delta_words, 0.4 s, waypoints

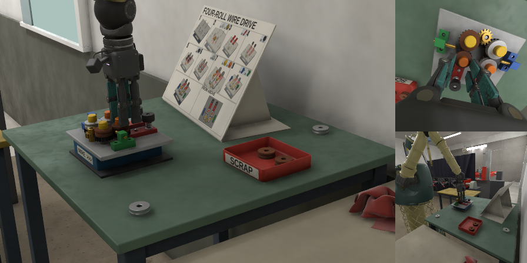R -180 411 1292, 0 100 0, -52 0 85, 33. Base. Camera 1379, -2 34 94, 100 5 0

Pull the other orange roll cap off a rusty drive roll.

R left 1 close 20 B500500500
